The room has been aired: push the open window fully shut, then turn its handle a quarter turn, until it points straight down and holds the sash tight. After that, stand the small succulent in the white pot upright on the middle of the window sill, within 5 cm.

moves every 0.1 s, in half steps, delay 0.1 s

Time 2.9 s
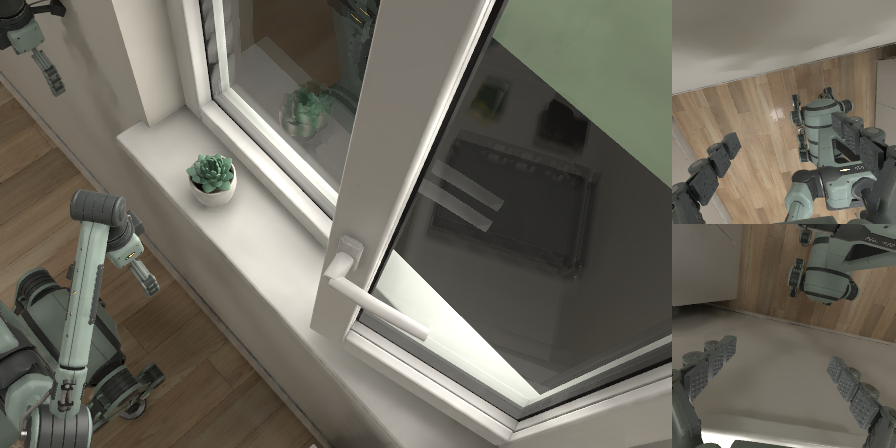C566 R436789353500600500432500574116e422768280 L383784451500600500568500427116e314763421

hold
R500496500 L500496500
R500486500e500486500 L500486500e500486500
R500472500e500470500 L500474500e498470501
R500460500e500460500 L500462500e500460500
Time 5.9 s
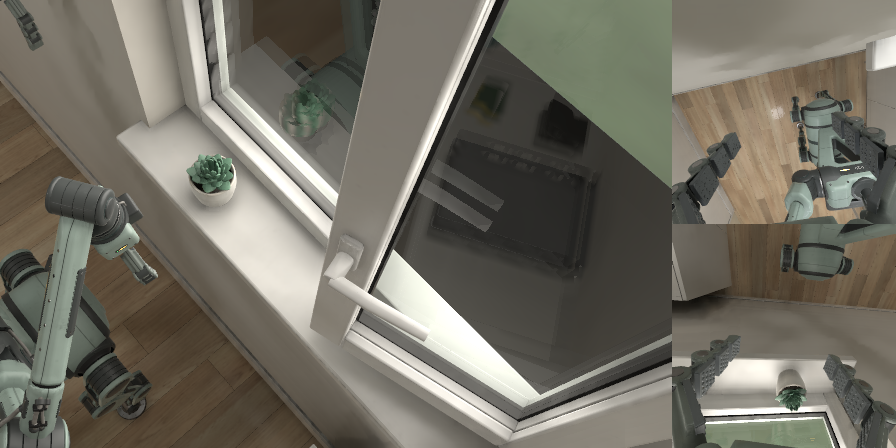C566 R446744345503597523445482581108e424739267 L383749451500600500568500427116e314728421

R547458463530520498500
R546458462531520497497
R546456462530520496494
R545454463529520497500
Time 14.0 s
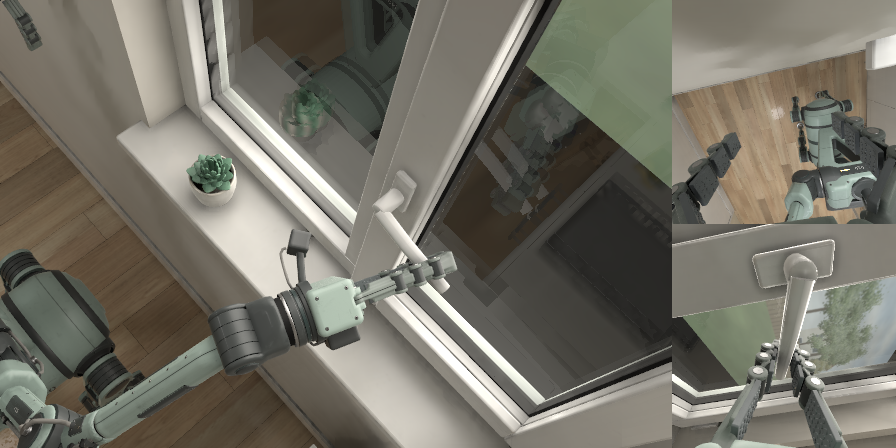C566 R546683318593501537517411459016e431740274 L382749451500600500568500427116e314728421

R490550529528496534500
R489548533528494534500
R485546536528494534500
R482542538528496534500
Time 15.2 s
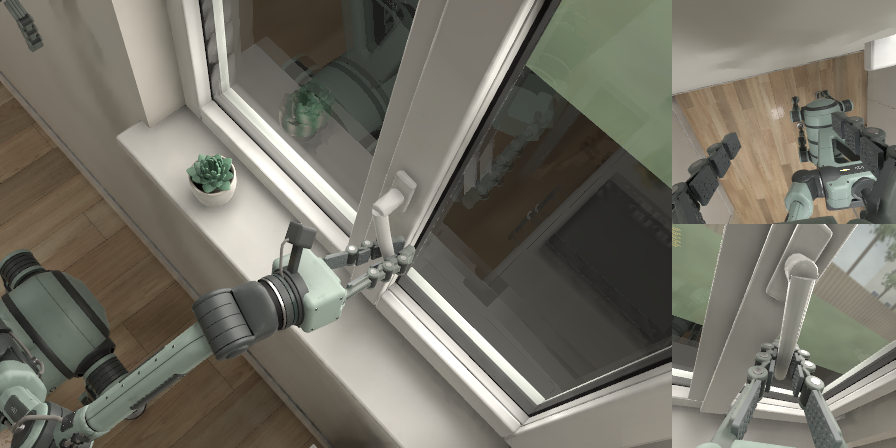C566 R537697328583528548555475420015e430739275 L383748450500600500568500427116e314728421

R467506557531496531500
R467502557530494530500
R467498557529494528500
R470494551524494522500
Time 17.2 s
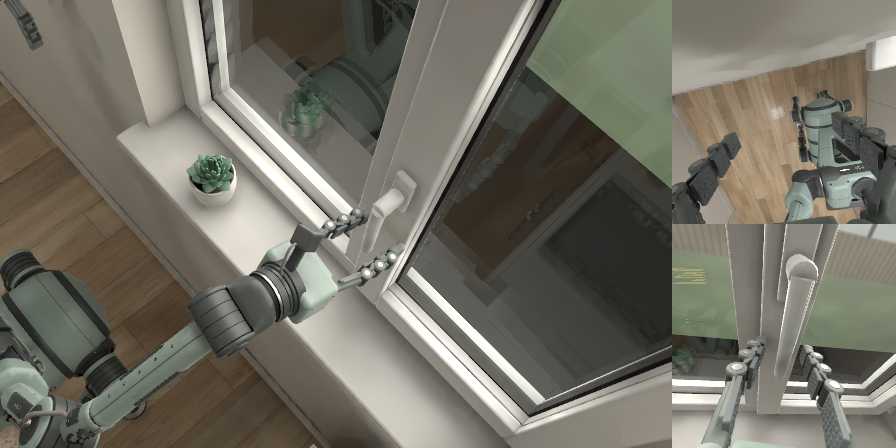C566 R531698332575533557559505419048e430739275 L383749451500600500568500427116e314728421

R440488469498498501500
R422498472496494501531
R418526495494490502500
R425552526492486506522
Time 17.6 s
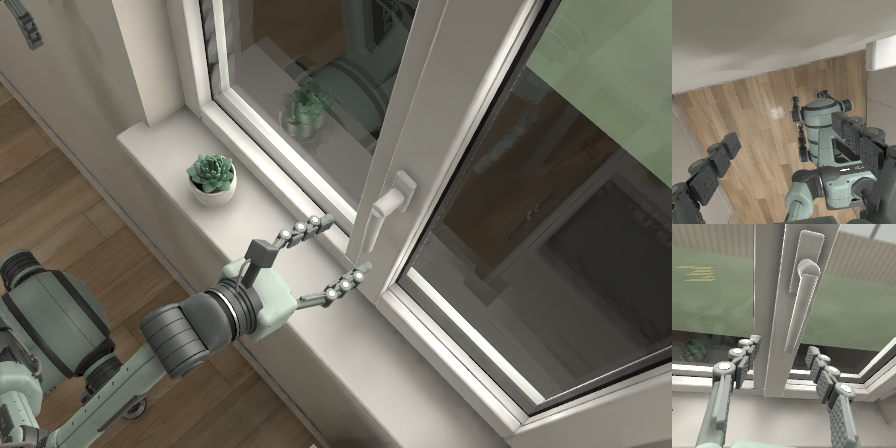C566 R515698328573535559562504422078e422741263 L383749451500600500568500427116e314728421

R436568545491482508500
R442574556488482507506
R447578558488482507500e505524472
R447576558491482508509
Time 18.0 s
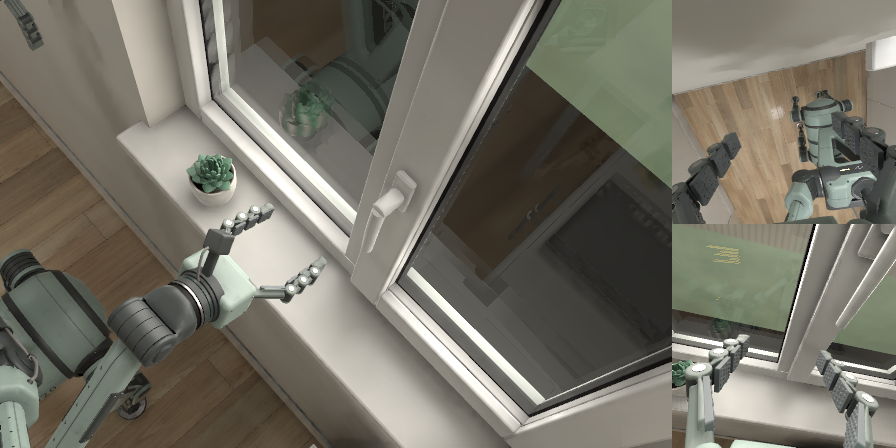C566 R502714339564542565571501430093e420746254 L383749451500600500568500427116e314728421

R447576555491482508500
R447576555488482507509
R447576555488480507500
R447576555491480508509
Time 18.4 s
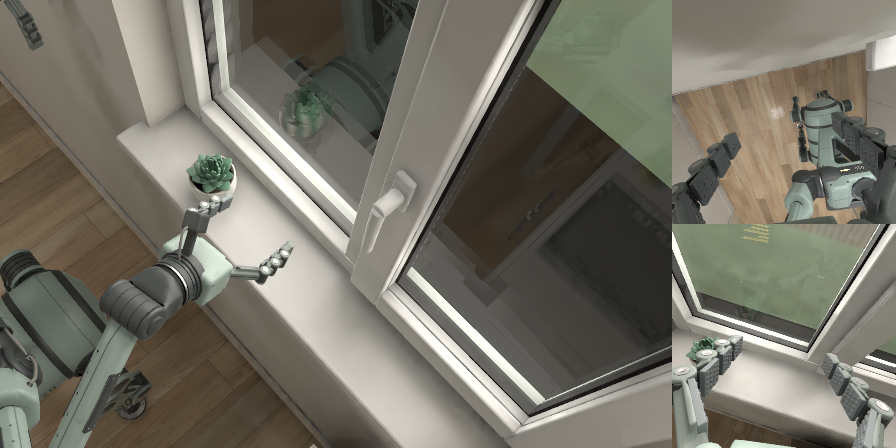C566 R490731351553550569580499440107e422750251 L383749451500600500568500427116e314727421

R447574555491482508500
R446574553490482506505
R444574555490482506500
R447574555491482508500
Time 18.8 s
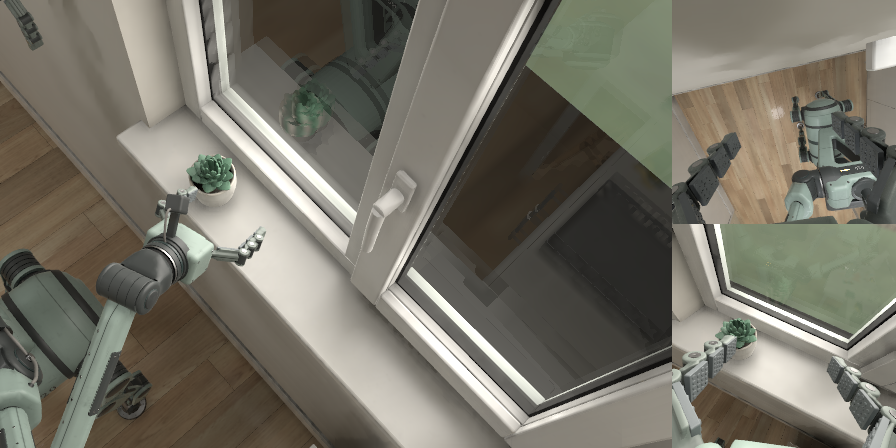C566 R478747364541558571587499451116e423752251 L383749451500600500568500427116e314727421

R448572554491484508500
R452566548491484505500
R461550538493486504500
R475534523497492503500
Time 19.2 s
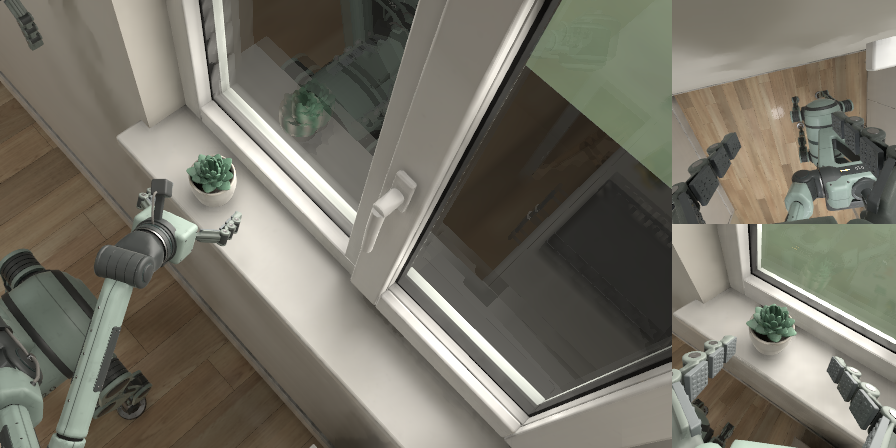C566 R467761374531564571592499461116e426750254 L383749451500600500568500427116e314727421

R489518512500496503500
R497504503
hold
hold
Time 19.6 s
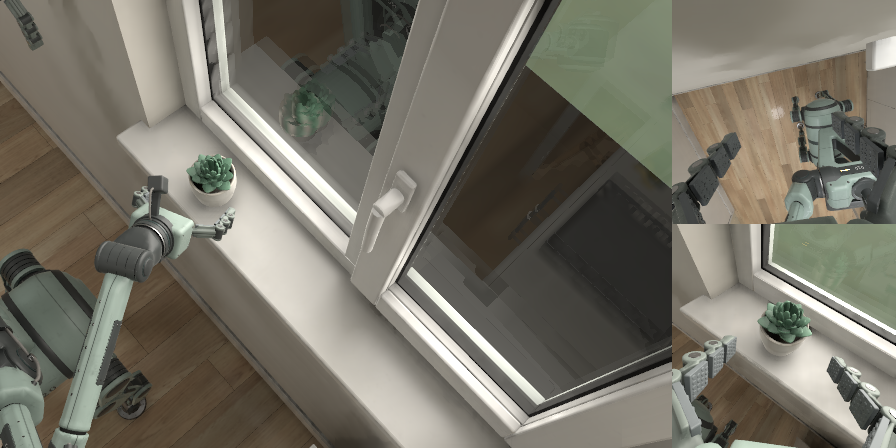C566 R466764375529564571593500462116e426750254 L383749451500600500568500427116e314727421

R505508512
R509520526
R514532538
R516538544
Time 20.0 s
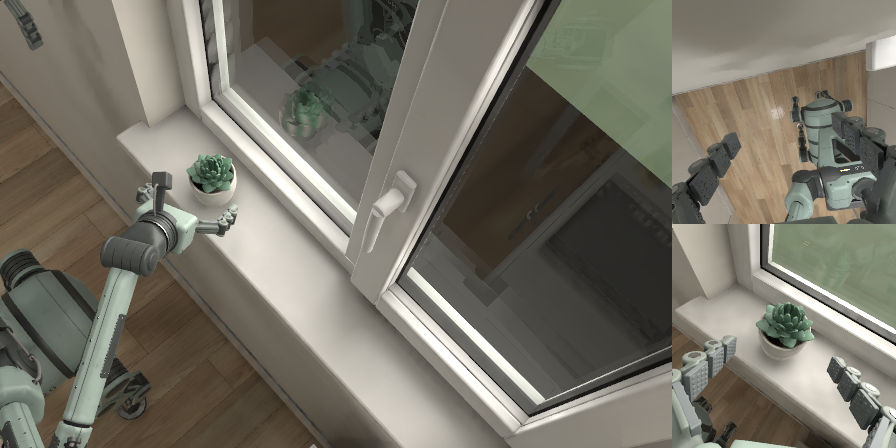C566 R468768381529564571593500462116e427748258 L383749451500600500568500427116e314727421

R517540548
R516538547
R514530538
R509522526
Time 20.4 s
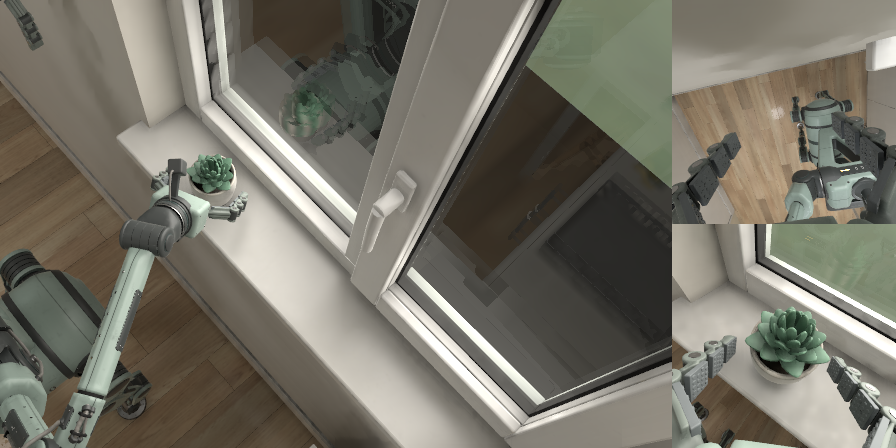C566 R471776390529565571593500462116e430744266 L383749451500600500568500427116e314727421

R505510512
hold
R500500500
R500500500500500500460
R500500500500500500460
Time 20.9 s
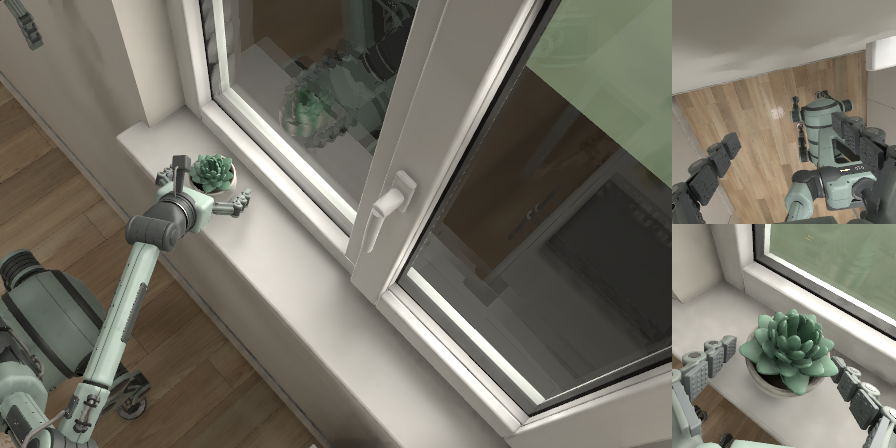C566 R472777392529564571593500462116e431744267 L383749451500600500568500427116e314727421

R500500500500500500460
hold
hold
R500500500500500500460
R500500500500500500460
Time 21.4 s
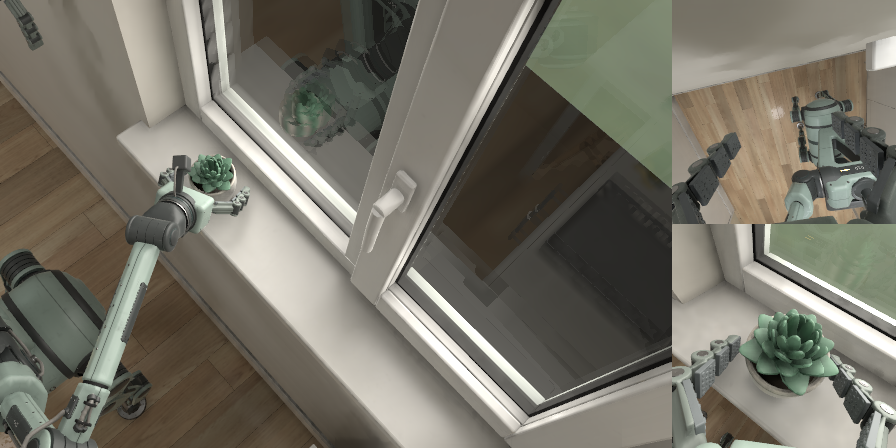C566 R472777392529564571593500462097e431744267 L383749451500600500568500427116e314728421

R500498500500500500460
R500500500500500500490
R500500500500500500490
R500500500500500500490
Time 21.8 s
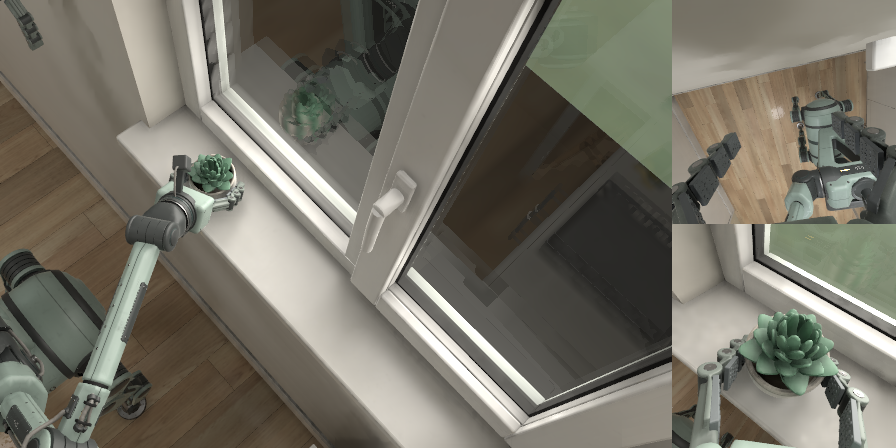C566 R472777392529564571593500462081e431744267 L383749451500600500568500427116e314728421

hold
hold
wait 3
R499482493
R503468482
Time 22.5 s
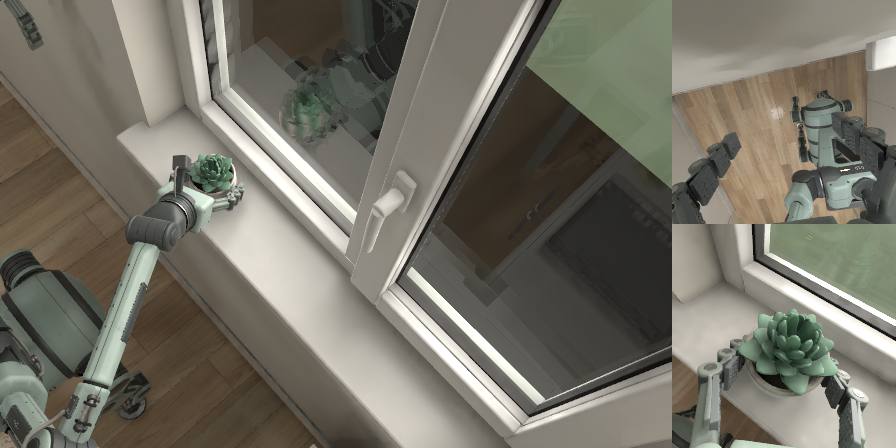C566 R472777392529565571593500462081e431744266 L383749451500600500568500427116e314728421

R522464461
R545472442e518542462
R560484429
R566496426
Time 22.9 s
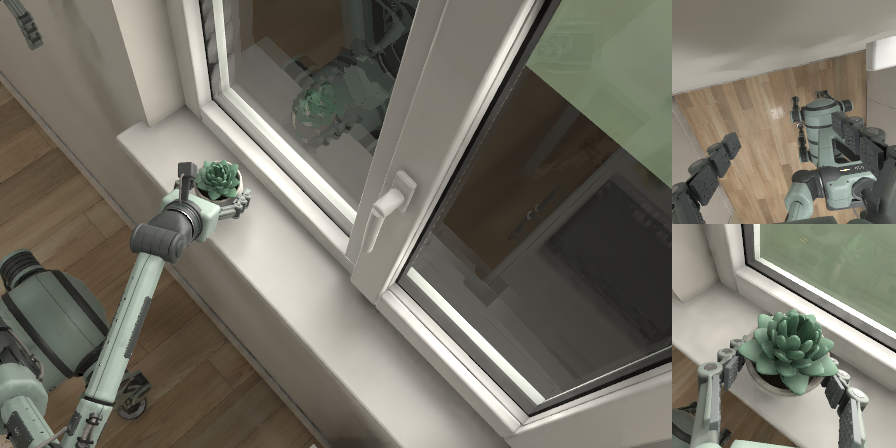C566 R478771382529564571593500462081e434752259 L383749451500600500568500427116e314728421

R569498427
R569498427
R569498424
R568500425
